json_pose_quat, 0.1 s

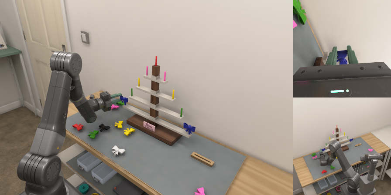R 653 155 136, 96 -27 1, 0 0 100, 26. Base. Camera -160 -703 773, 69 55 -48, 63 -78 2
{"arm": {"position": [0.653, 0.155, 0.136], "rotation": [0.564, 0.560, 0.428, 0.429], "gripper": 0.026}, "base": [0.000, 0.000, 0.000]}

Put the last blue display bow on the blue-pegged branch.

{"arm": {"position": [0.653, 0.156, 0.136], "rotation": [0.564, 0.561, 0.427, 0.430], "gripper": 0.039}}
